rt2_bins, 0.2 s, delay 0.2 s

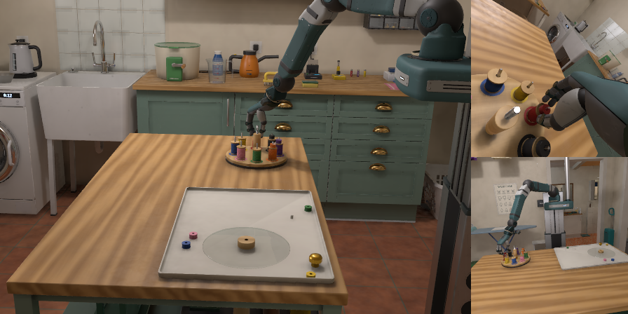R 565 -423 941, 0 0 -100, 75 -66 0, 26, tips 14 24 124, 24 65 125, 6 66 125. Base. Camera 399 1516 1469, 12 -94 -31, -99 -13 2

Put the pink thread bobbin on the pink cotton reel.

0 128 128 128 128 128 128 183 128 128 128 128 128 128 128 128 128 128 128 128
